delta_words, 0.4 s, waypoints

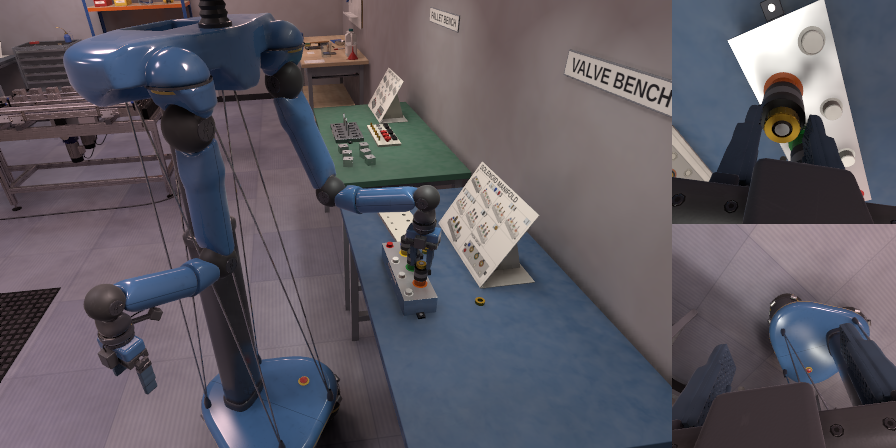R -486 806 685, 0 100 0, -86 0 50, 94. L 237 818 1110, 0 100 0, -91 0 42, 38. Base. Camera 959, -2 52 86, 100 3 0

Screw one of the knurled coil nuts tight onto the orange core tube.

R right 0 L up 1 ccw 50 B500500500
